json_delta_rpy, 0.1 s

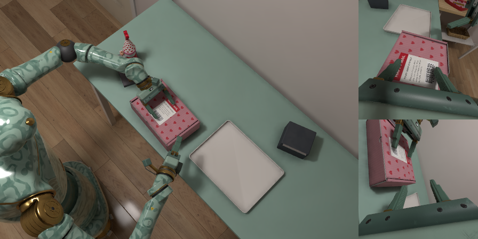R 607 -177 158, 67 69 -26, 30 6 95, 60. L 638 6 94, 23 -76 -61, -96 -27 -3, 86. Base. Camera 413 -549 1439, 18 33 -93, 89 -46 1

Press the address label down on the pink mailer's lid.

{}
